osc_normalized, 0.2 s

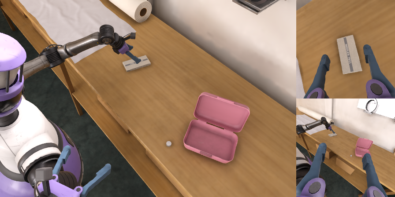R 153 -325 391, 85 44 -29, 45 -89 -4, 100. L 675 177 79, 58 -17 -80, -28 -96 0, 94. Camera 116 -606 970, 39 46 -80, 77 -64 0

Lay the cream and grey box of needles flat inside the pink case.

[0.000, 0.000, 0.000, 0.000, 0.000, 0.000, -1.00, 0.046, -0.014, -0.114, 0.000, 0.000, 0.000, -0.88]
